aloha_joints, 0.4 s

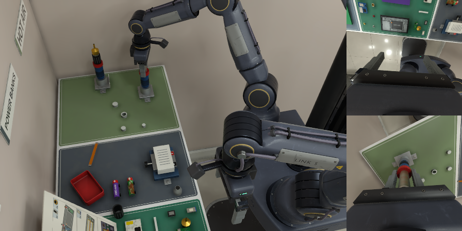R joints 30 22 -2 83 -18 65 173, 428 -490 127, 0 0 -100, 31 95 0, 39. L joints -19 -4 2 95 -19 96 20, 332 216 335, 0 0 -100, 0 -100 0, 110. Torso joints 510. Base. Camera 538 574 1059, -14 -65 -75, -98 21 0
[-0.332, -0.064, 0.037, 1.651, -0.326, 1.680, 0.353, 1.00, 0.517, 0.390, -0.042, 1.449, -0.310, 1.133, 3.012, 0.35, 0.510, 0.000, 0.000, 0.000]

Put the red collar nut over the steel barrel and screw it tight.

[-0.332, -0.063, 0.037, 1.648, -0.326, 1.683, 0.353, 1.00, 0.333, 0.400, -0.296, 1.452, -0.194, 1.114, 3.018, 0.30, 0.509, 0.000, 0.000, 0.000]
